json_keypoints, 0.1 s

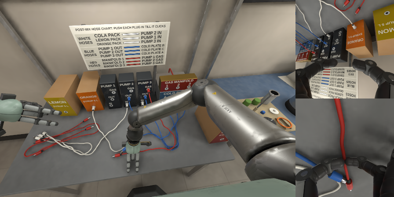R 375 54 1, -6 16 -99, -100 -1 6, 0, tips 0 -10 128, 23 96 135, 0 8 130, -23 92 138. L 492 387 331, 54 -39 -74, 58 82 -1, 26, tips 0 23 129, 23 -102 129, 0 -21 130, -23 -103 129. Base. Camera 132 -7 739, 66 -9 -74, -13 -99 0
{"right": {"points": [382.2, 35.0, 119.7, 385.2, 54.5, 0.9, 365.2, 54.2, 2.1], "thumb": [0.0, -9.7, 128.0], "index": [23.0, 96.3, 134.7], "middle": [0.0, 7.7, 130.3], "ring": [-23.0, 92.3, 137.5]}, "left": {"points": [427.3, 433.8, 420.0, 505.5, 405.6, 330.4, 479.2, 368.4, 330.8], "thumb": [0.0, 22.7, 128.8], "index": [23.0, -102.2, 129.3], "middle": [0.0, -20.6, 130.3], "ring": [-23.0, -102.9, 128.7]}, "base": [0.0, 0.0, 0.000]}

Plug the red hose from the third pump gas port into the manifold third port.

{"right": {"points": [381.5, 34.8, 127.9, 385.1, 54.5, 9.2, 365.1, 54.2, 10.2], "thumb": [0.0, 9.1, 113.8], "index": [23.0, 90.3, 138.7], "middle": [0.0, -22.3, 103.3], "ring": [-23.0, 87.4, 141.1]}, "left": {"points": [427.2, 433.7, 420.1, 505.5, 405.7, 330.6, 479.0, 368.1, 331.0], "thumb": [0.0, 22.7, 129.2], "index": [23.0, -101.9, 129.7], "middle": [0.0, -20.5, 130.3], "ring": [-23.0, -102.2, 129.0]}, "base": [0.0, -0.1, 0.000]}
